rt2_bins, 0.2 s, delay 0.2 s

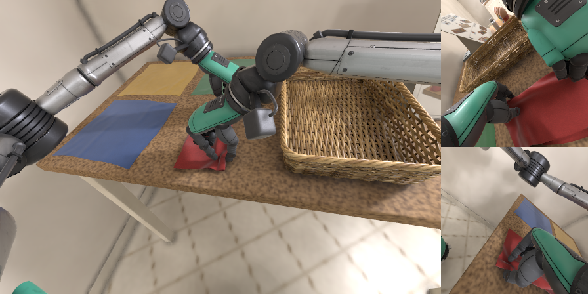R 442 170 817, -2 8 -100, -14 99 8, 16, tips 14 12 124, 18 41 122, 7 44 71, -10 40 63, -21 39 56. L 601 191 818, 0 9 -100, -15 98 8, 2, tips 15 -45 124, 15 -82 125, 6 -44 74, -10 -41 66, -21 -39 59. Base. Head 22 28. Camera 241 33 1097, 59 33 -73, 35 -93 -14

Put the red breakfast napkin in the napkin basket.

0 128 128 128 128 128 128 255 128 129 128 128 128 128 128 128 126 128 128 126 128 128 127 128 129 128 130 129 128 255 128 127 126 127 133 128 128 128 127 128 128 128 128 128 127 128 128 128 128 128
